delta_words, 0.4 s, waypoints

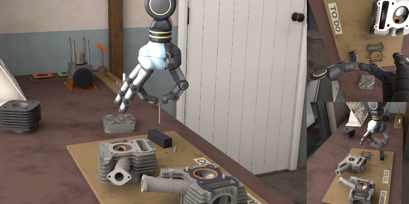R 19 380 1257, -1 100 6, -98 0 -22, 9, tips 0 -20 158, 30 105 171, 0 12 160, -30 109 169. Camera 540, 0 29 96, 100 -1 0

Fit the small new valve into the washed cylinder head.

R left 36 up 17 near 85 tipaway 11 ccw 1 tipleft 3 close 9t500505497i500492504m500492496r500491505
